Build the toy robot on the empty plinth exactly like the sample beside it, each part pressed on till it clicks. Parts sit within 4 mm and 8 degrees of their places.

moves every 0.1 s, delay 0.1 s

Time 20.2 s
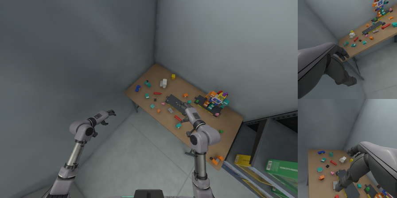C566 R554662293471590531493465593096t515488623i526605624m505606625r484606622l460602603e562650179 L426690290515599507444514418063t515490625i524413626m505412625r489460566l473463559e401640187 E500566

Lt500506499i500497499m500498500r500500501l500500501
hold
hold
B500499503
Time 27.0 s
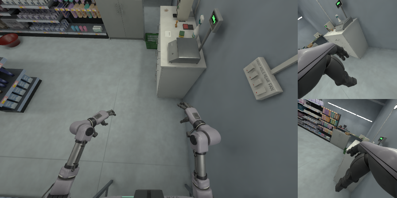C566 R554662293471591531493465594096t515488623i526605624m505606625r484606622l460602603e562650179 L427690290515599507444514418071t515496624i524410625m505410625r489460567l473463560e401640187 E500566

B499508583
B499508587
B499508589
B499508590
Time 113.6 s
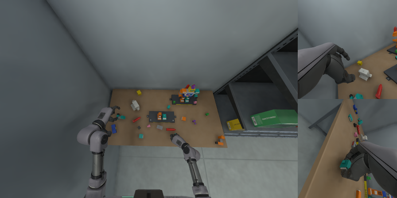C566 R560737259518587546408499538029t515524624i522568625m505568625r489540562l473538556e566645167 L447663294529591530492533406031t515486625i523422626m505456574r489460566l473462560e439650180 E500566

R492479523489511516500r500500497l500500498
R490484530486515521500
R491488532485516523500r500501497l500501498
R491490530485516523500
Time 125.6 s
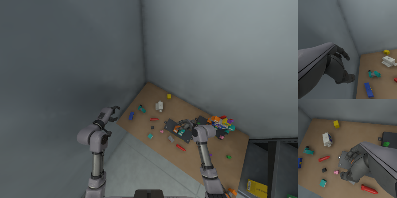C566 R559700277426566487541560569041t515519624i523575626m505575625r489540566l473538560e579649186 L447663294529591530492533406031t515486625i523422626m505456574r489460566l473462560e440650178 E500566

B505483578
B504484573
B504485567
B504486561
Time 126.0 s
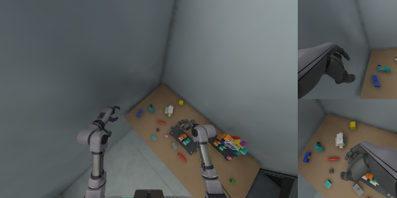C566 R559700277426566487541560569041t515519624i523575626m505575625r489540566l473538560e578649186 L447663294529591530492533406031t515486625i523422626m505456574r489460566l473462560e440650178 E500566

B504488553
B503490544
B502492536
B501494526
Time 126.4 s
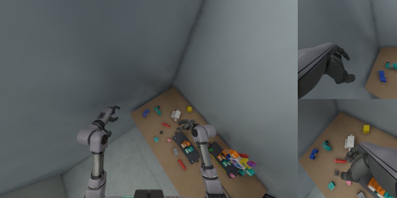C566 R559700278426566487541560569041t515519624i523575626m505575625r489540566l473538560e578649185 L447663294529591530492533406031t515486625i523422626m505456574r489460566l473462560e439650179 E500566

B501497517
hold
hold
hold
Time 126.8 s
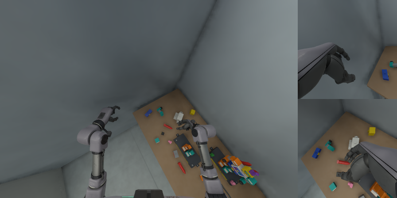C566 R559699278426566487541560569041t515519624i523575626m505575625r489540566l473538560e578649184 L447663294529591530492533406031t515486625i523422626m505456574r489460566l473462560e439650180 E500566

hold
hold
R510505491493510499500
R520509482485520497500
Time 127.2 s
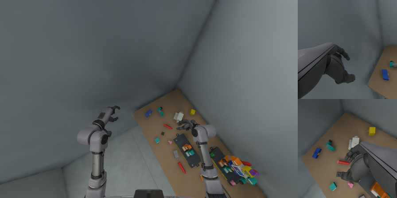C566 R559700277425566488542560568041t515519624i523575626m505575625r489540566l473538560e578648183 L447663294529591530492533406031t515486625i523422626m505456574r489460566l473462560e439650180 E500566

R525512477481524496500
R524511479481524496500
R524512479481525496500
R524512479481524496500
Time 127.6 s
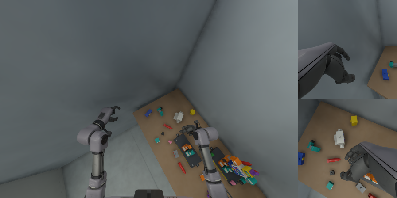C566 R568704270426567495561570537041t515519624i523575626m505575625r489540566l473538560e581647180 L447663294529591530492533406031t515486625i523422626m505456574r489460566l473462560e439650180 E500566

R524512478481524497500
R524511478481524497500
R524511479481524496500
R524511480481524496500
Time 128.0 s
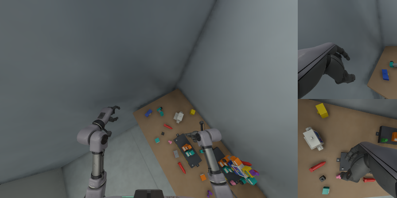C566 R578709261428570502569572494041t515519624i523575626m505575625r489540566l473538560e586644179 L447663294529591530492533406031t515486625i523422626m505456574r489460566l473462560e439650180 E500566

R523511480482524496500
R524511479482524496500
R524511479481524497500
R524511480481524497500
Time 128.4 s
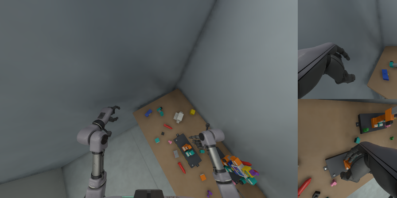C566 R589714251435575508561559447041t515519624i523575626m505575625r489540566l473538560e595641182 L447663294529591530492533406031t515486625i523422626m505456574r489460566l473462560e439650180 E500566

R524510480481523496500
R523511479481524496500
R523511480482523497500
R524511479481524497500
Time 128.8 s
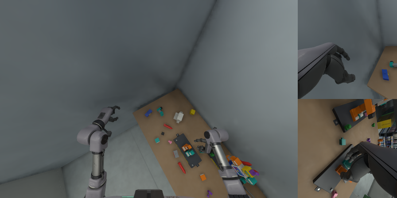C566 R598718244440580508543540419041t515519624i523575626m505575625r489540566l473538560e599640185 L447663294529591530492533406031t515486625i523422626m505456574r489460566l473462560e439650180 E500566

R524511480481524496500
R523511481482523496500
R520513482483521497500
R518515484485518497500
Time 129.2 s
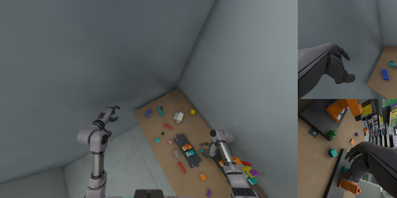C566 R609724234448585505508511401041t515519624i523575626m505575625r489540566l473538560e603638193 L447663294529591530492533406031t515486625i523422626m505456574r489460566l473462560e439650180 E500566

R511516491491511498500
R505514496496505499500
R501508499
R500503499
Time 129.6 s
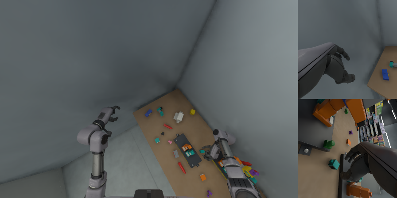C566 R614730230449586503494500400041t515519624i523575626m505575625r489540566l473538560e601640200 L447663294529591530492533406031t515486625i523422626m505456574r489460566l473462560e439650180 E500566

R500500500500500499500
R500500500
hold
hold
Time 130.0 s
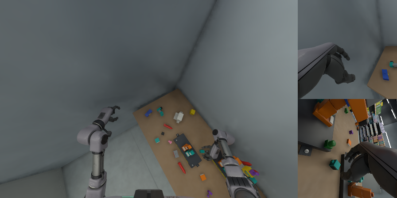C566 R614730230450587503494500400041t515519624i523575626m505575625r489540566l473538560e601640199 L447663294529591530492533406031t515486625i523422626m505456574r489460566l473462560e439650180 E500566

hold
R504513501500499500500
R508526501t500502500i500498500m500498500
R505527502t500505500i499495500m500495500
R502520501500499500500i499494500m500495500
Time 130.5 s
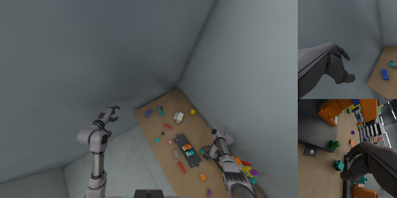C566 R615737231450586503494500400039t515520624i523574626m505574625r489540566l473538560e597642210 L447663294529591530492533406031t515486625i523422626m505456574r489460566l473462560e439650180 E500566

R501511499t500504500i499494500m500495500
Rt500504500i499494500m500495500
Ri499494500m500495500
Rt500504500i499494500m500495500
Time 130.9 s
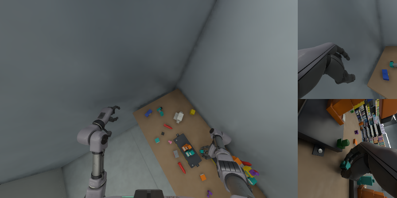C566 R616740230449586502495499400029t515524624i522568626m505568625r489540566l473538560e596643215 L447663294529591530492533406031t515486625i523422626m505456574r489460566l473462560e439650180 E500566

Rt500504500i499493499m500495500
R499502502t500499500i499492499m500499500
Rt500502499i500497499m500498499l500500499
R498500502t501509498i500496499m500496498r500500498l500500498
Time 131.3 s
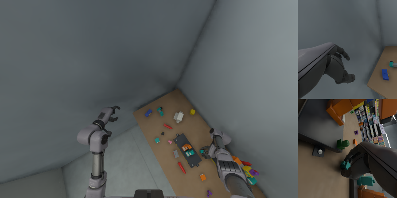C566 R616740230450586501495499400024t515525625i522563626m505564626r489540566l473538560e596643215 L447663294529591530492533406031t515486625i523422626m505456574r489460566l473462560e439650180 E500566

R498491502502500500500t501516496i500494498m500494497r500500497l500500497
R497480503503498499500t501514497m500495498r500500497
R491475508509491498500t501511497r500500497l500500498
R481477516516484498500t502513497i499493498m500494498r500500497l500500498
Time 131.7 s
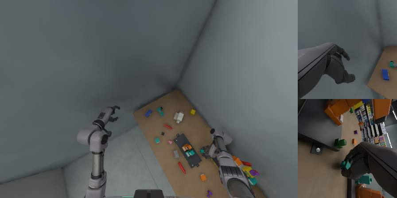C566 R616737231451587503496501400021t515527624i522564626m505563625r489540564l473538557e598642207 L447663294529591530492533406031t515486625i523422626m505456574r489460566l473462560e439650180 E500566

R473481522520480498500t502515496i499492498r500500497l500500498
R472486524522478498500r500500497l500500498
R473489525522478497500r500501497l500500498
R473489525522478497500r500501497l500501498
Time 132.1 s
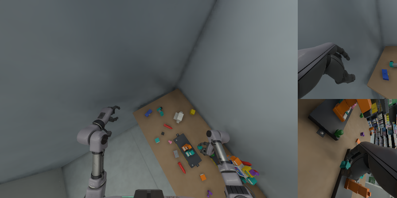C566 R605728241452587514527530408021t515527624i522564626m505563625r489540559l473538555e596642187 L447663294529591530492533406031t515486625i523422626m505456574r489460566l473462560e439650180 E500566

R473489525523478497500
R473489525523478497500
R473489524522478497500r500501499l500501498
R473489525522478497500
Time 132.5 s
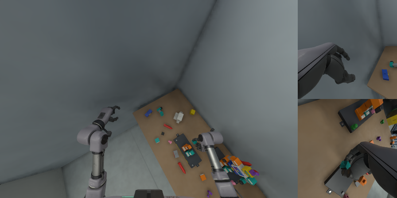C566 R595724251450583524552551431021t515527624i522564626m505563625r488541557l473539553e589644180 L447663294529591530492533406031t515486625i523422626m505456574r489460566l473462560e439650180 E500566

R473489526523478497500
R474490525523478497500
R474490525523478497500
R474489525523478496500
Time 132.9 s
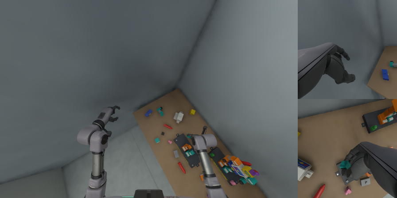C566 R584719262445577533571564470021t515527624i522564626m505563625r488542556l472539551e579645174 L447663294529591530492533406031t515486625i523422626m505456574r489460566l473462560e439650180 E500566

R473489525523478496500
R474490525522478497500
R474490527523477497500
R474490527523478497500
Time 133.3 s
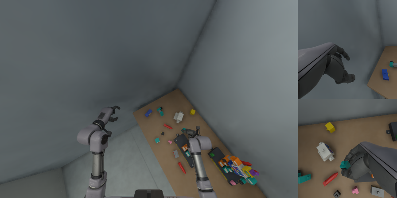C566 R572714274436568537577561520021t515527624i522564626m505563625r488542556l472539551e568647171 L447663294529591530492533406031t515486625i523422626m505456574r489460566l473462560e439650180 E500566

R474490526523478497500
R475490526522478497500
R475490526522478497500
R475490527522478498500
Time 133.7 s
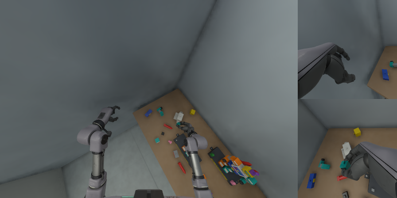C566 R560709285428560536566543561021t515527624i522564626m505563625r488542556l472539551e565648175 L447663294529591530492533406031t515486625i523422626m505456574r489460566l473462560e439650180 E500566

R474489527522478498500
R475489527522478497500
R474489527522477497500
R476490526521478497500
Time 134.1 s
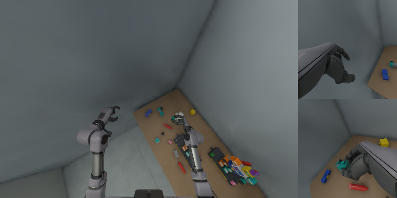C566 R549704296420553529543516589021t515527624i522564626m505563625r488542556l472539551e568651184 L447663294529591530492533406031t515486625i523422626m505456574r489460566l473462560e439650180 E500566

R484493517514485499500
hold
R499500500
Rt501510498i500494498m500496499r500501499l500501500
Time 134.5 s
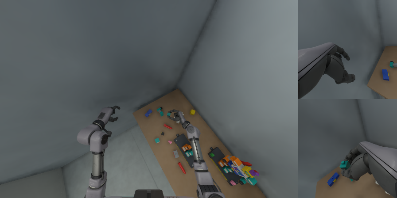C566 R544702301417550524527500596021t515527624i522564626m505563625r488542556l472539551e570651190 L447663294529591530492533406031t515486625i523422626m505456574r489460566l473462560e439650180 E500566

R500499501500500500500
B499501495
B498502485
B496503473
